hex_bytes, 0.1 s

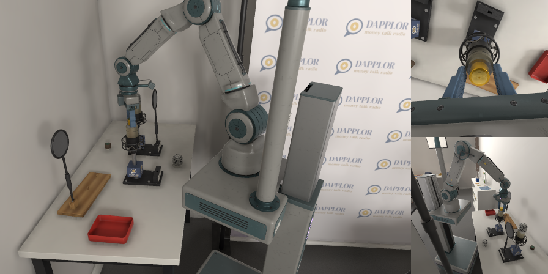R -274 510 1075, 0 100 -1, 41 -1 -91, 43. Base. Camera 786, 2 47 88, 100 -4 0

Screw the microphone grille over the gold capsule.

8018037A48008008009CD800800800
